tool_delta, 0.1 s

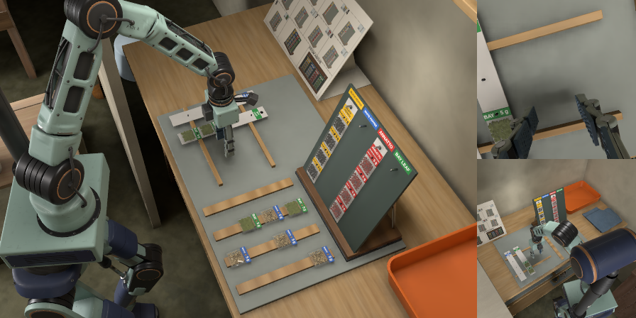R -75 1230 976, 0 100 1, 38 1 -93, 57. Base. Camera 1303, -2 80 60, 100 3 0

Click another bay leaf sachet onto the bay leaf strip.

R498556497500500500501 B500500500
